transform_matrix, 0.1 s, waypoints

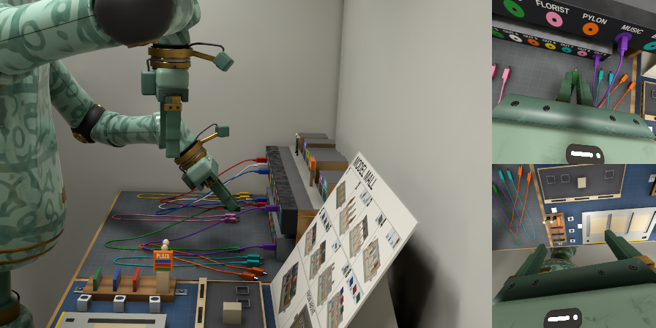R 324 -177 299, 0 0 -100, 0 -100 0, 110. L 487 155 96, 64 -10 -76, -17 -99 -1, 11. Base. Camera 222 -1349 539, 19 96 -23, 98 -18 3
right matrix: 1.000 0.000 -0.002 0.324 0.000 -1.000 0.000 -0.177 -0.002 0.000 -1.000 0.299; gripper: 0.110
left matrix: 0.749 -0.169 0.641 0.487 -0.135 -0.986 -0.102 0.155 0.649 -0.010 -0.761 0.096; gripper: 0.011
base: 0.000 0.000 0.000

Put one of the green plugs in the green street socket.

right matrix: 1.000 0.000 -0.001 0.324 0.000 -1.000 0.000 -0.177 -0.001 0.000 -1.000 0.299
left matrix: 0.751 -0.169 0.639 0.493 -0.136 -0.986 -0.101 0.165 0.646 -0.011 -0.763 0.120; gripper: 0.000
base: 0.000 0.000 -0.001
